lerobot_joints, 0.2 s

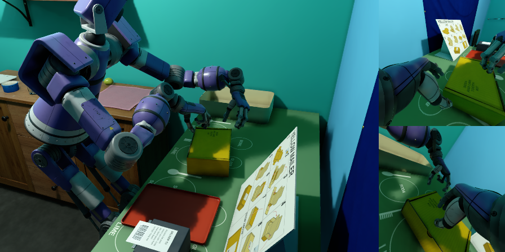R joints 76 22 -73 122 14 -79 54, 440 86 888, 19 11 -97, 82 53 22, 31, tips 15 22 125, 24 67 126, 6 69 125, -10 40 66. L joints 68 34 -20 64 90 -83 -32, 555 206 863, -31 -46 -83, -73 67 -10, 71, tips 15 -4 125, 24 -90 125, 7 -90 125, -10 -40 66. Torso joints 413. Base. Camera 679 -955 1461, -23 85 -47, 97 25 -2
{"right_j1.pos": 75.6, "right_j2.pos": 21.6, "right_j3.pos": -73.5, "right_j4.pos": 122.4, "right_j5.pos": 14.5, "right_j6.pos": -79.1, "right_j7.pos": 53.7, "right_grip.pos": 33, "right_thumb_x.pos": 14.8, "right_thumb_y.pos": 21.8, "right_thumb_z.pos": 124.6, "right_index_x.pos": 23.9, "right_index_y.pos": 66.6, "right_index_z.pos": 125.5, "right_middle_x.pos": 6.3, "right_middle_y.pos": 69.4, "right_middle_z.pos": 125.4, "right_ring_x.pos": -10.1, "right_ring_y.pos": 39.8, "right_ring_z.pos": 66.2, "left_j1.pos": 67.8, "left_j2.pos": 34.1, "left_j3.pos": -20.4, "left_j4.pos": 63.9, "left_j5.pos": 89.9, "left_j6.pos": -83.2, "left_j7.pos": -31.6, "left_grip.pos": 74, "left_thumb_x.pos": 15.1, "left_thumb_y.pos": -4.2, "left_thumb_z.pos": 124.7, "left_index_x.pos": 24.2, "left_index_y.pos": -89.8, "left_index_z.pos": 125.4, "left_middle_x.pos": 6.5, "left_middle_y.pos": -89.8, "left_middle_z.pos": 125.4, "left_ring_x.pos": -9.9, "left_ring_y.pos": -40.3, "left_ring_z.pos": 65.8, "t1.pos": 413.0, "forward.pos": 0.0, "left.pos": 0.0, "turn_left.pos": 0.0}

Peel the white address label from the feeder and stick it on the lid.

{"right_j1.pos": 70.3, "right_j2.pos": 30.2, "right_j3.pos": -72.6, "right_j4.pos": 130.5, "right_j5.pos": 3.4, "right_j6.pos": -78.4, "right_j7.pos": 58.0, "right_grip.pos": 22, "right_thumb_x.pos": 14.8, "right_thumb_y.pos": 28.4, "right_thumb_z.pos": 124.6, "right_index_x.pos": 23.8, "right_index_y.pos": 64.2, "right_index_z.pos": 125.5, "right_middle_x.pos": 6.3, "right_middle_y.pos": 64.4, "right_middle_z.pos": 125.4, "right_ring_x.pos": -10.1, "right_ring_y.pos": 39.7, "right_ring_z.pos": 66.2, "left_j1.pos": 69.3, "left_j2.pos": 36.0, "left_j3.pos": -22.7, "left_j4.pos": 69.1, "left_j5.pos": 87.7, "left_j6.pos": -86.2, "left_j7.pos": -32.6, "left_grip.pos": 73, "left_thumb_x.pos": 15.2, "left_thumb_y.pos": -4.2, "left_thumb_z.pos": 124.7, "left_index_x.pos": 24.2, "left_index_y.pos": -89.8, "left_index_z.pos": 125.4, "left_middle_x.pos": 6.5, "left_middle_y.pos": -89.8, "left_middle_z.pos": 125.3, "left_ring_x.pos": -9.9, "left_ring_y.pos": -40.3, "left_ring_z.pos": 65.9, "t1.pos": 412.9, "forward.pos": 0.0, "left.pos": 0.1, "turn_left.pos": 0.0}
